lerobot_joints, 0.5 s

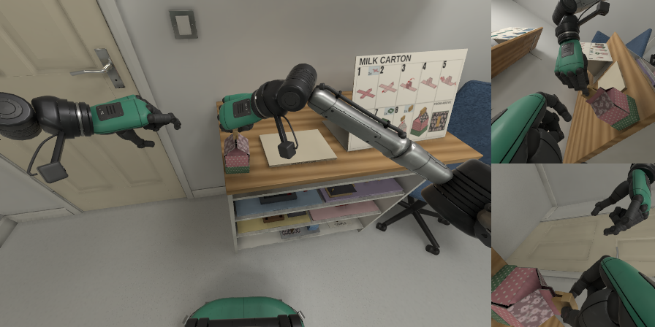R joints 68 35 -58 111 61 -60 -41, 533 13 151, 62 4 -78, -7 100 0, 2, tips 15 35 124, 16 59 125, 7 45 63, -10 42 56, -22 41 51. L joints 145 83 -144 123 -45 23 110, 481 182 175, 47 -29 -84, -26 86 -44, 41, tips 15 -9 117, 15 -86 118, 7 -44 74, -9 -40 66, -21 -39 60. Torso joints 240. Base. Head -2 41. Camera 140 -2 450, 67 -2 -74, -3 -100 0
{"right_j1.pos": 68.0, "right_j2.pos": 35.2, "right_j3.pos": -57.9, "right_j4.pos": 110.7, "right_j5.pos": 61.4, "right_j6.pos": -60.2, "right_j7.pos": -41.0, "right_grip.pos": 2, "right_thumb_x.pos": 15.3, "right_thumb_y.pos": 34.8, "right_thumb_z.pos": 124.1, "right_index_x.pos": 15.7, "right_index_y.pos": 58.6, "right_index_z.pos": 125.2, "right_middle_x.pos": 6.6, "right_middle_y.pos": 45.0, "right_middle_z.pos": 62.7, "right_ring_x.pos": -10.1, "right_ring_y.pos": 42.3, "right_ring_z.pos": 56.2, "right_little_x.pos": -21.7, "right_little_y.pos": 41.4, "right_little_z.pos": 51.3, "left_j1.pos": 145.4, "left_j2.pos": 83.0, "left_j3.pos": -143.7, "left_j4.pos": 123.3, "left_j5.pos": -44.9, "left_j6.pos": 22.8, "left_j7.pos": 110.4, "left_grip.pos": 43, "left_thumb_x.pos": 15.3, "left_thumb_y.pos": -8.6, "left_thumb_z.pos": 117.1, "left_index_x.pos": 14.9, "left_index_y.pos": -85.6, "left_index_z.pos": 118.3, "left_middle_x.pos": 6.7, "left_middle_y.pos": -43.5, "left_middle_z.pos": 73.6, "left_ring_x.pos": -9.5, "left_ring_y.pos": -40.3, "left_ring_z.pos": 65.9, "left_little_x.pos": -21.0, "left_little_y.pos": -38.7, "left_little_z.pos": 60.1, "t1.pos": 239.9, "forward.pos": 0.0, "left.pos": 0.0, "turn_left.pos": 0.0, "pan.pos": -1.7, "tilt.pos": 40.6}

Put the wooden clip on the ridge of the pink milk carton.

{"right_j1.pos": 67.1, "right_j2.pos": 35.4, "right_j3.pos": -58.3, "right_j4.pos": 110.7, "right_j5.pos": 60.6, "right_j6.pos": -59.4, "right_j7.pos": -41.2, "right_grip.pos": 0, "right_thumb_x.pos": 17.0, "right_thumb_y.pos": 47.7, "right_thumb_z.pos": 120.1, "right_index_x.pos": 17.5, "right_index_y.pos": 46.5, "right_index_z.pos": 121.0, "right_middle_x.pos": 6.5, "right_middle_y.pos": 45.0, "right_middle_z.pos": 62.5, "right_ring_x.pos": -10.6, "right_ring_y.pos": 41.8, "right_ring_z.pos": 56.7, "right_little_x.pos": -21.1, "right_little_y.pos": 40.5, "right_little_z.pos": 52.0, "left_j1.pos": 145.4, "left_j2.pos": 83.0, "left_j3.pos": -143.7, "left_j4.pos": 123.3, "left_j5.pos": -44.9, "left_j6.pos": 22.8, "left_j7.pos": 110.4, "left_grip.pos": 43, "left_thumb_x.pos": 14.8, "left_thumb_y.pos": -8.2, "left_thumb_z.pos": 117.0, "left_index_x.pos": 14.7, "left_index_y.pos": -85.7, "left_index_z.pos": 118.5, "left_middle_x.pos": 6.7, "left_middle_y.pos": -43.5, "left_middle_z.pos": 73.7, "left_ring_x.pos": -9.5, "left_ring_y.pos": -40.5, "left_ring_z.pos": 65.9, "left_little_x.pos": -20.8, "left_little_y.pos": -38.6, "left_little_z.pos": 60.1, "t1.pos": 240.0, "forward.pos": -0.1, "left.pos": 0.0, "turn_left.pos": 0.0, "pan.pos": -1.9, "tilt.pos": 40.6}
